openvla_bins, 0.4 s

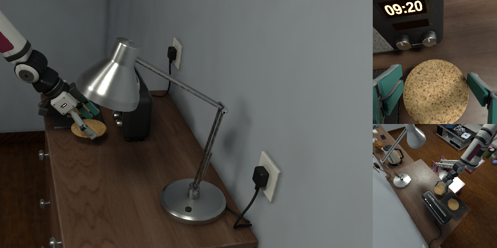R -271 1 1441, 55 62 56, 18 57 -80, 97. Camera 806, 13 -86 -49

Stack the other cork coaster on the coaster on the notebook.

99 92 185 128 125 127 195
